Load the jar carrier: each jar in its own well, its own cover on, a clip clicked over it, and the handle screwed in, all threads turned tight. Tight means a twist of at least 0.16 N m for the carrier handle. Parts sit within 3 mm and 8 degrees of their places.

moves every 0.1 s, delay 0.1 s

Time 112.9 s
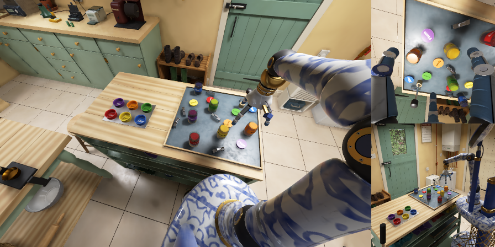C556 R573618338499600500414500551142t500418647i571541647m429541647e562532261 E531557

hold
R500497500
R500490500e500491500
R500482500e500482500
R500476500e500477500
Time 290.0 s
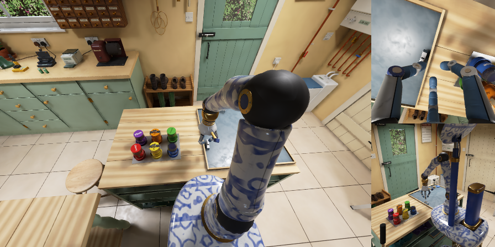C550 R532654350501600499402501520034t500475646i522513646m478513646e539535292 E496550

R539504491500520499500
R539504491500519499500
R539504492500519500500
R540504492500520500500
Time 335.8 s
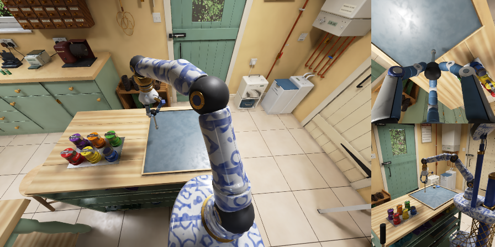C550 R457622371499600501410500456027t500477645i519511646m482510645e517550314 E496550

R459496476499481501500i477486486m522485486
R463497478500481501500
R467498480501482501500
R469500481500485500500
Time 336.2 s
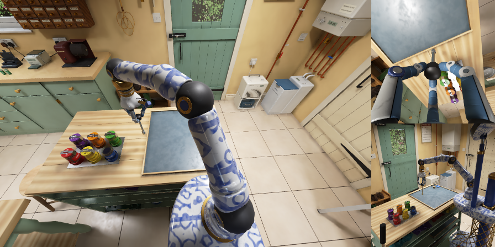C550 R441621361499600500426499432027t500477646i519510645m482510645e509554314 E496550

R471503483500488500500
R476506486
R483509490500498501500
R491506494
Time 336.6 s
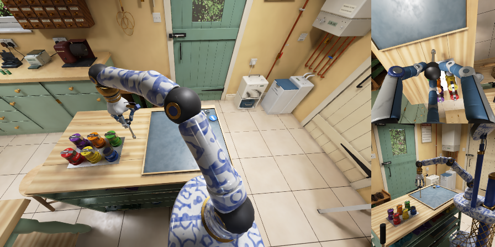C550 R429623354499600500437500423027t500477646i519510645m481510645e502557313 E496550

R497502498
hold
hold
hold
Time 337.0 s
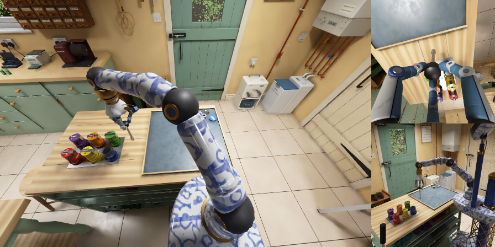C550 R428624353498600500437499423027t500477646i519510645m481510645e500558313 E496550

hold
B500502500
B500507500
B500513500
R499500500 B499521500
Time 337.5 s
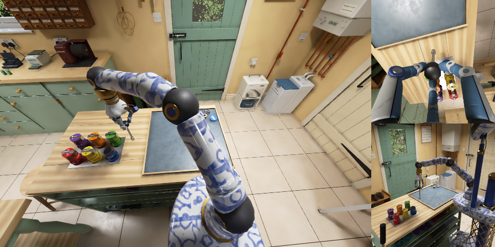C550 R428624353498600500437499423027t500477646i519510645m481510645e500558313 E496550

Rt500520490i478485486 B499527500
B499533500
B500538500
B499542500
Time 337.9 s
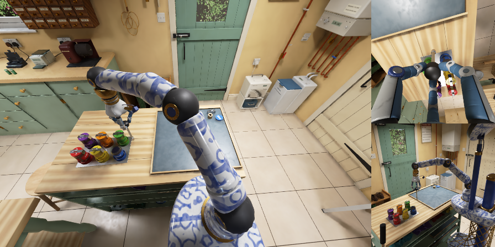C550 R428624353498600500437499423027t500477645i519510645m482510645e502558313 E496550

B499545500
B499546500
B499547500
B499546500
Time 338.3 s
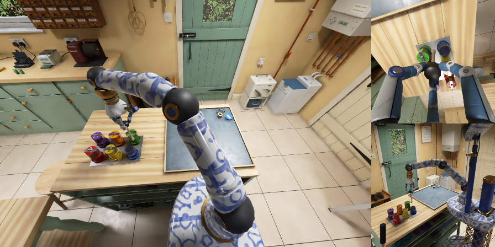C550 R428624353498600500437499423027t500477645i519510645m482510645e503558314 E496550

B499544500
B499541500
B499537500
B499532500
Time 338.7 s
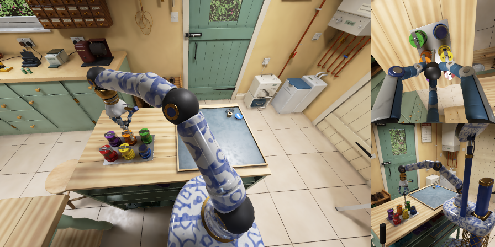C550 R428624353498600500437499423027t500477645i519510645m482510645e502558313 E496550

B500526500
B500519500
B500512500
hold
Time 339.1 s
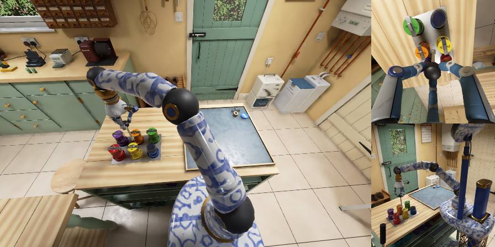C550 R428624353498600500437499423027t500477645i519510645m482510645e501558313 E496550

hold
hold
hold
hold
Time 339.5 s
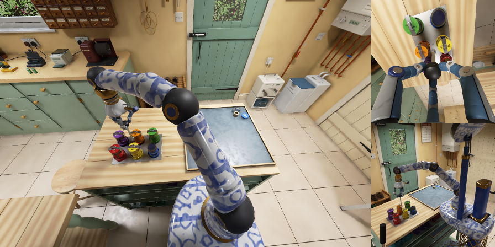C550 R428624353498600500437499423027t500477645i519510645m482510645e500558313 E496550

hold
hold
R501509500
R501520500
R502530501
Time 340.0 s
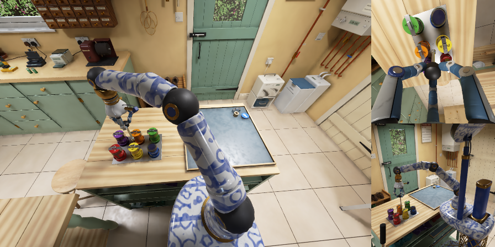C550 R428625353498600500437499423027t500477645i519510645m482510645e500558314 E496550

R503534501
R503530500i478485487m521484487
R502522500
R501511500
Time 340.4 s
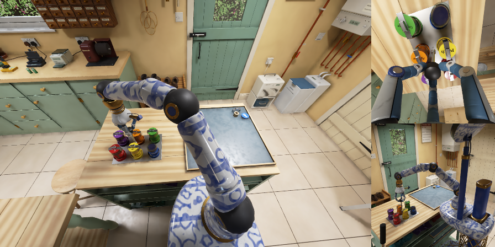C550 R429638353498600500437499423027t500477645i519510646m481510645e501560316 E496550

hold
R501500500
hold
R500500500
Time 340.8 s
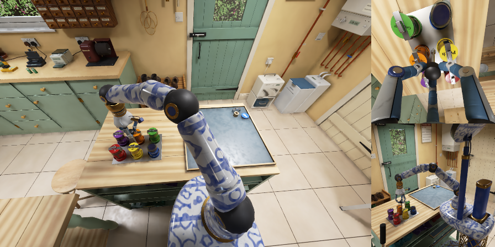C550 R429642353498600500437499423027t500477646i519510646m481510645e500561316 E496550

R499502500500500499500
R499506500500500498500
R499506500501500498500
R499504500
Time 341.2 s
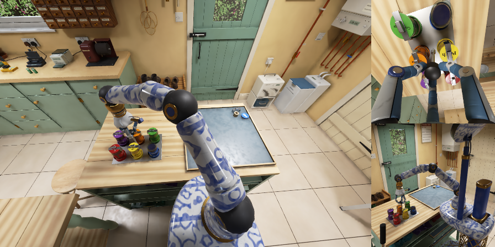C550 R429643354500600500437500423027t500477646i519510646m481510645e499562316 E496550

hold
hold
hold
R500500499
R500501499
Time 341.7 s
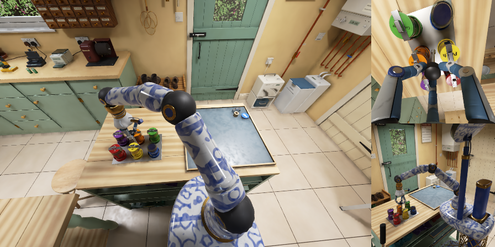C550 R429644354500600501437501423027t500477646i519510646m481510645e499562316 E496550

R500504499
R500507500
R500509500
R500508500
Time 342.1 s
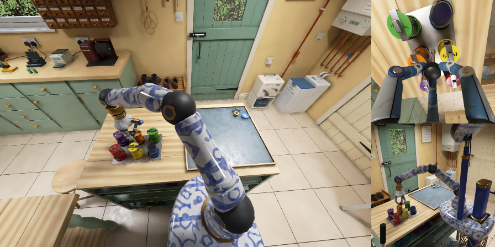C550 R428646353500600501437501423027t500477646i519510646m481510645e498563317 E496550

R501505500
hold
hold
Rt500516493i484489491m517489491
Rt500506498i494496498m506496498
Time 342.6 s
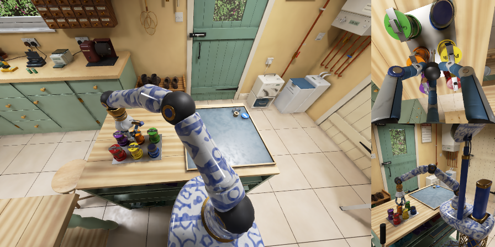C550 R429648353500600501437501423029t500476646i519510646m481510646e498563317 E496550

Rt500499500i501500500m499500500
Rt500499500i501501500m499500500
Rt500499500i501501500m499501500
R500501500t500498500i502501500m498501500
Rt500495500i505503500m495503500
Rt500494500i506504500m494504500
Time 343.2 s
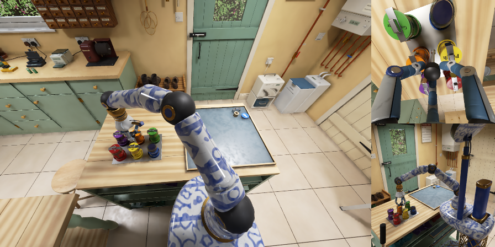C550 R429648353500600501437501423034t500473646i521511646m479511646e498563317 E496550

Rt500496500
Rt500499500
hold
Rm500501501
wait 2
R500488500
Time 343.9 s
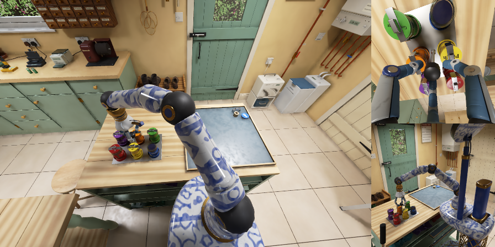C550 R429648353500600501437501423046t500469646i527515646m473515647e498563317 E496550

R501477500t500497501i503502501m497502500
R506474502t500491501i508505501m492505500
R513479506499501500500t500492500
R523487511499507500500i505503500
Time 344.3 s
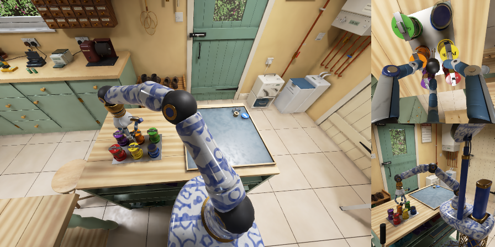C550 R430641354500600501437501423053t500466647i530517647m470517647e500561316 E496550

R532495515500513500500
R541502519500517500500t500499500
R547507522500518500500
R551509523500518500500
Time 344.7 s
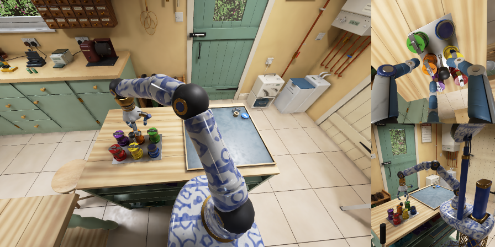C550 R442638360500600501425501434064t500460646i535520647m465520647e508556316 E496550

R551509523499518500500
R551509524499518500500
R551509524500518500500
R551509523500518499500
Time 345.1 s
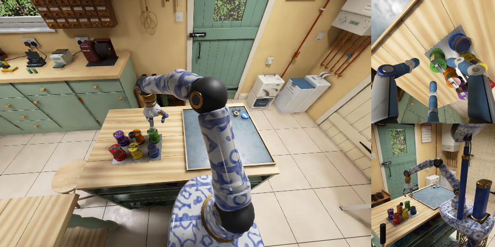C550 R463642370500600500410500456064t500460647i535520647m465520647e519552316 E496550

R551508522500518499500
R550509524500518500500
R551509524500518500500
R551509523500518500500
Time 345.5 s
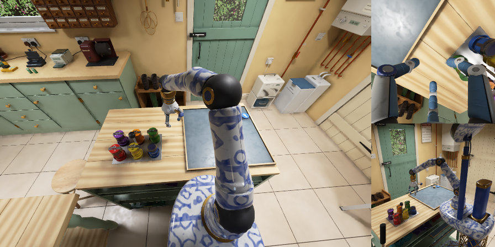C550 R485646380500600500402500482064t500460647i535520647m465520647e527551318 E496550

R551509523500518500500
R551509523500518500500
R550509523500518499500
R550509523500518499500
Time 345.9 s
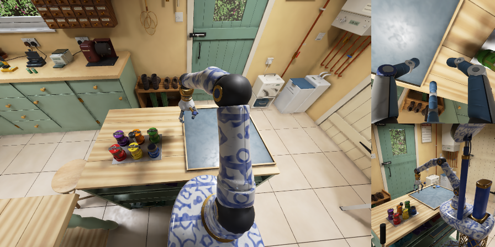C550 R507650390499600500400499509064t500460647i535520647m465520647e534553321 E496550

R550509523501518500500
R551509524501518500500
R551509523500518500500
R550510523500518500500
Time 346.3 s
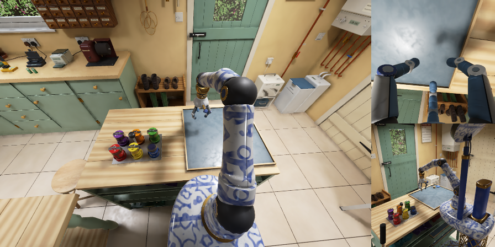C550 R528654400499600500406500535064t500460647i535520647m465520647e542559327 E496550

R549510523501518499500
R545509521501519499500
R541509519501519500500
R537511517501516500500
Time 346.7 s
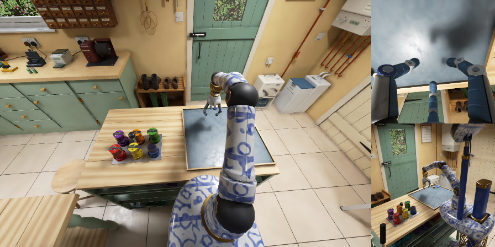C550 R549658409500600499419500559064t500460647i535520647m465520647e548568333 E496550

R534513515500512500500
R526514512
R518514509501502499500
R509509504
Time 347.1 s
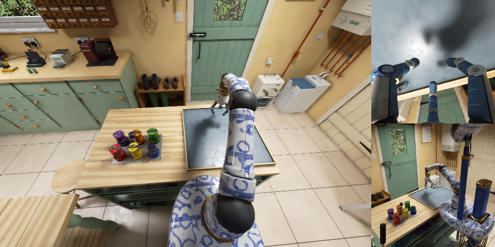C550 R563663416499600499431500572064t500460647i535520647m465520647e554579338 E496550

R503503501
hold
hold
hold
B500494500
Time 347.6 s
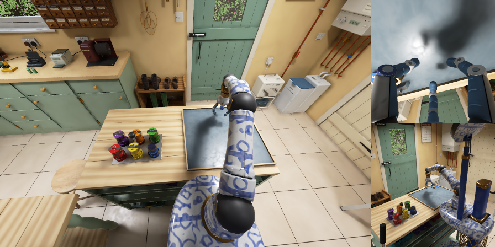C550 R566666417500600500431500573064t500460647i535520647m465520647e555581339 E496550

B500484500
B500472500
B500462499
B501455499
